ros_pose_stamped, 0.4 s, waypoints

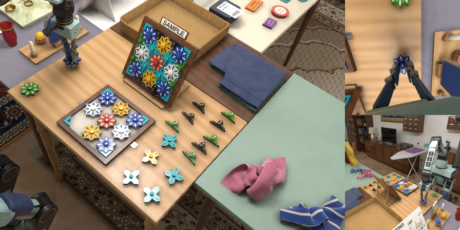R 578 124 65, 1 1 -100, -19 98 1, 21. Base. Camera -37 -828 1142, 50 33 -80, 65 -75 9
pose: {position: {x: 0.5784, y: 0.1244, z: 0.0649}, orientation: {x: -0.094, y: 0.996, z: 0.003, w: 0.003}}
gripper: {position: 0.0207}
base: {forward: 0.0000, left: 0.0000, turn_left: 0.000}

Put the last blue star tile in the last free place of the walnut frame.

pose: {position: {x: 0.5324, y: 0.0616, z: 0.0904}, orientation: {x: -0.080, y: 0.997, z: 0.000, w: 0.001}}
gripper: {position: 0.0130}
base: {forward: -0.0002, left: -0.0003, turn_left: 0.000}
